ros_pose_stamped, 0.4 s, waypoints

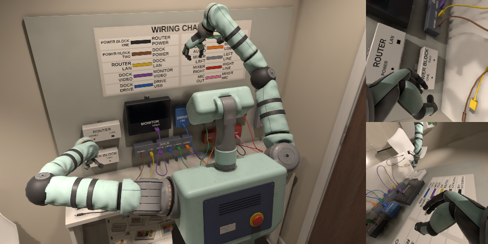R 525 -80 620, 45 -30 -84, 28 94 -19, 31, tips 13 17 105, 17 61 105, 4 61 105. L 550 413 157, 19 37 -91, -89 46 0, 8, tips 15 -25 90, 15 -55 92, 5 -37 62. Base. Camera -511 346 921, 82 -30 -48, -34 -94 1
right_pose: {position: {x: 0.5248, y: -0.0799, z: 0.6204}, orientation: {x: 0.111, y: 0.953, z: -0.127, w: 0.251}}
right_gripper: {position: 0.0307}
right_thumb: {thumb_x: 0.0128, thumb_y: 0.0174, thumb_z: 0.1047}
right_index: {index_x: 0.0174, index_y: 0.0608, index_z: 0.1054}
right_middle: {middle_x: 0.0036, middle_y: 0.0607, middle_z: 0.1050}
left_pose: {position: {x: 0.5499, y: 0.4127, z: 0.1567}, orientation: {x: -0.507, y: 0.835, z: 0.110, w: 0.182}}
left_gripper: {position: 0.0083}
left_thumb: {thumb_x: 0.0147, thumb_y: -0.0248, thumb_z: 0.0903}
left_index: {index_x: 0.0146, index_y: -0.0545, index_z: 0.0919}
left_middle: {middle_x: 0.0052, middle_y: -0.0369, middle_z: 0.0620}
base: {forward: 0.0000, left: 0.0000, turn_left: 0.000}

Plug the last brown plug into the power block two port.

right_pose: {position: {x: 0.5248, y: -0.0801, z: 0.6203}, orientation: {x: 0.111, y: 0.953, z: -0.126, w: 0.251}}
right_thumb: {thumb_x: 0.0130, thumb_y: 0.0168, thumb_z: 0.1040}
right_index: {index_x: 0.0175, index_y: 0.0612, index_z: 0.1058}
left_pose: {position: {x: 0.5623, y: 0.4968, z: 0.0339}, orientation: {x: -0.654, y: 0.735, z: 0.119, w: 0.132}}
left_gripper: {position: 0.0086}
left_thumb: {thumb_x: 0.0148, thumb_y: -0.0246, thumb_z: 0.0903}
left_index: {index_x: 0.0146, index_y: -0.0546, index_z: 0.0918}
left_middle: {middle_x: 0.0052, middle_y: -0.0370, middle_z: 0.0622}
